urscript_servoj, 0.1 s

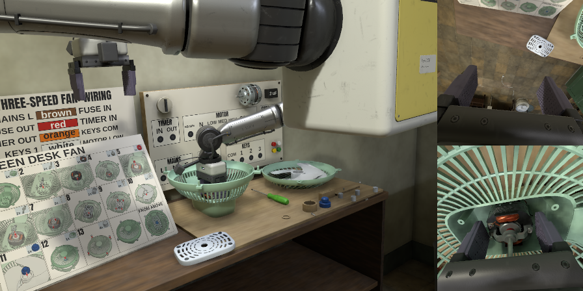R joints 63 15 -89 73 -113 77 -24, 549 -44 62, -1 0 -100, 100 -9 -1, 73. L joints 103 66 -90 123 101 -97 58, 416 306 402, 0 0 -100, 0 -100 0, 94. Torso joints 430. Base. Camera -314 591 431, 77 -60 -20, -62 -78 -6
servoj([1.1009, 0.2646, -1.5557, 1.2724, -1.9755, 1.3437, -0.4273]) # right
rq_move(57) # right
servoj([1.7984, 1.1451, -1.5700, 2.1434, 1.7637, -1.6947, 1.0112]) # left
rq_move(0) # left
set_torso([0.430])
set_base([0.000, 0.000, 0.0000])

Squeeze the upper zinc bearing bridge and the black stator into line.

servoj([1.0992, 0.2647, -1.5564, 1.2710, -1.9774, 1.3411, -0.4276]) # right
